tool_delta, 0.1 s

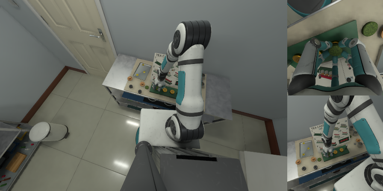R 150 855 469, 0 100 0, 3 0 100, 35, tips 0 -26 146, 27 -9 146, 15 22 146, -15 20 146, -23 -8 146. Base. Camera 919, 0 92 40, 100 0 0

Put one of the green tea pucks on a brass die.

R500500505500500500486t499508496i489504495m493488494r505492496l509503495 B500500500
